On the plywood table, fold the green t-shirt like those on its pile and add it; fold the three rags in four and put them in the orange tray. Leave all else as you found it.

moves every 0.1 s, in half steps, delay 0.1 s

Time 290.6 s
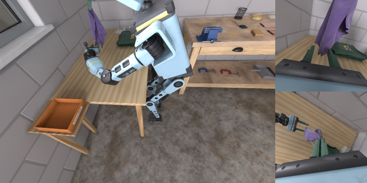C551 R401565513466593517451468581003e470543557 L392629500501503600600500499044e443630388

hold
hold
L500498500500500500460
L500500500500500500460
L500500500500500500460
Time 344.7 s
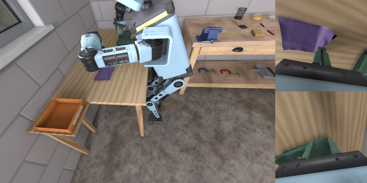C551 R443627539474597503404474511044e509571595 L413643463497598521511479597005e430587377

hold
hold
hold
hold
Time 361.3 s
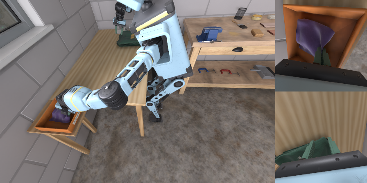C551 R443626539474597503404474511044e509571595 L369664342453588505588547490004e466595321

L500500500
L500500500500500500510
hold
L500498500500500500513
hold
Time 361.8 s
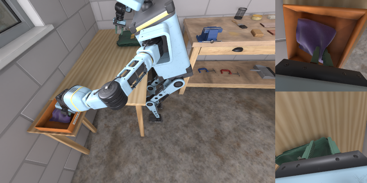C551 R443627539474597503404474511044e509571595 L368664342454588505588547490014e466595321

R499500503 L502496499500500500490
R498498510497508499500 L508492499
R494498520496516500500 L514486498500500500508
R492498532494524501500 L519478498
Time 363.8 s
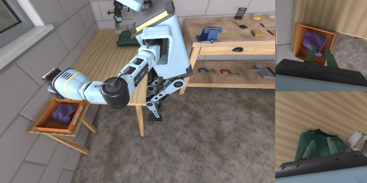C551 R432628578471595511461478589041e521579598 L381634352468593518594533495033e471585317

R484512562496532506500 L513478540519496487500
R483512565497534508500 L515476544519496487500
R481512567499534507497 L516478546519494487503
R480512570498534505500 L515480550519494487500
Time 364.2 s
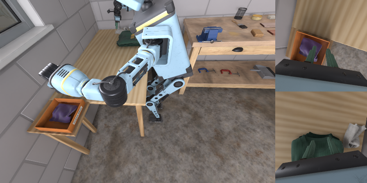C551 R429630591470594516485479597041e522579598 L384629361475593528597525501033e469585319

R480516570496534506500 L514480553519496487500
R482518569496532506500 L515482554519496487500
R482518569499532507500 L516484556519494487503
R482518569499534507500e479494498 L517486558519494487500
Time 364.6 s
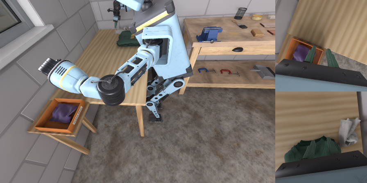C551 R425633606471593521510482598038e519579598 L387625372483590540598516507036e467585320

R483522566498534505500e474492496 L518488560519496487500
R482522563496532506500e472494495 L518492560519496487500
R485526561497532508500e470500496 L518496560519496489500
R486526558497534508500e471500493 L518496562521498493500
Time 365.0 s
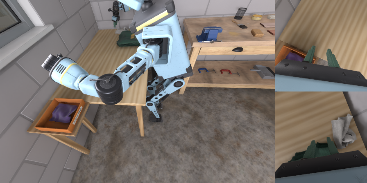C551 R421638621472593526535485592038e513578597 L391622384489585551599505513039e465585322

R487528554497534508500 L519498564523502497503e498506501
R486534552498532510500 L518500566524504500500
R487544550498532510500 L519500568523506503500
R486550548498532510500 L521500572525506502500
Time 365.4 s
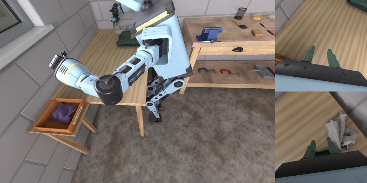C551 R418644633473592530558490581038e506579595 L395622398492576564599500512042e464587322

R488552547499532512500 L521500572525506502500
R491550539498528510500 L519500564522506501500
R492544532499524507497 L518498555519506503500
R493534525501518506497 L512500543514504502503
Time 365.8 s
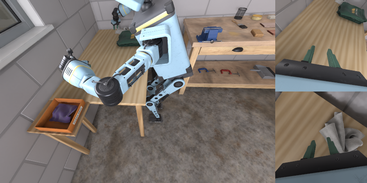C551 R415656642474591534575497566038e497584592 L399622413494564577600499508042e463591323

R496522517500512504500 L508500529510502502500
R499512507499506503500 L505500515
L502498505502500499500
L500500500
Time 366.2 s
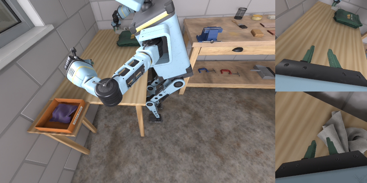C551 R414661646474590536581500558035e493588590 L401622420495558581600500506045e462593324

hold
hold
hold
R494502507
R489506514
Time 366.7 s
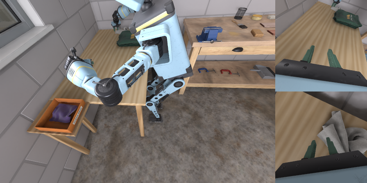C551 R414661646474590536581500558035e493588590 L401621420495558582600500506045e461593324

R483514516
R480518520
R483520516
R486522513
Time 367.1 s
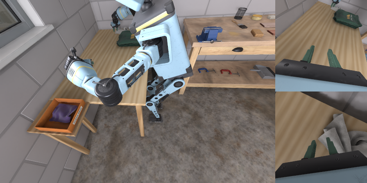C551 R411664649475590536581500558035e485593586 L401622420495558582600500506045e461593324

R492520508e451544454
R498516501e472528471
R501508502
hold
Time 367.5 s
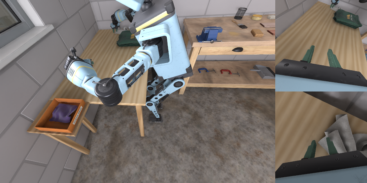C551 R409668651475590535581500558035e476601577 L401621420495558582600500506045e461593324

hold
R500498500
hold
R501500502500500500494
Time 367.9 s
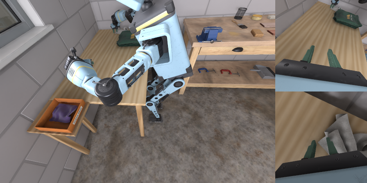C551 R409668651475590536581500558035e475602577 L401622420495558582600500506045e461593324

R503500501e504496505
R503500501500500500493e509492511
R503500503e508494509
R503502501500500500496
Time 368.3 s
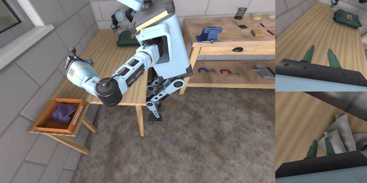C551 R410668651475590536582500558026e476601578 L401621420495558582600500506045e462593324

R503498503
R503498503500500500496
R503500503
R503500503500500500496
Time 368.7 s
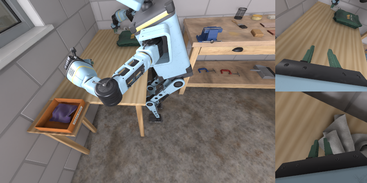C551 R411668652475590536582500558018e478600579 L401621420495558582600500506045e461593324

R503500503
R503500501500500500486
R505500502
R509500505
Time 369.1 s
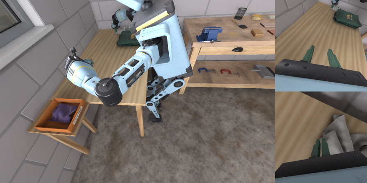C551 R411668652475590536582500558000e478600580 L401621420495558582600500506045e461593324

R507500506
hold
hold
R497494499500500500510
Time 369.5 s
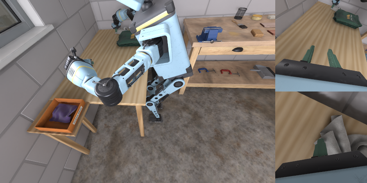C551 R412668653475590536582500558000e480599581 L401621420495558582600500506045e462593324

R497486499500500500519
R495482498503500501500
R492484497506500504514
R491486495507500506500
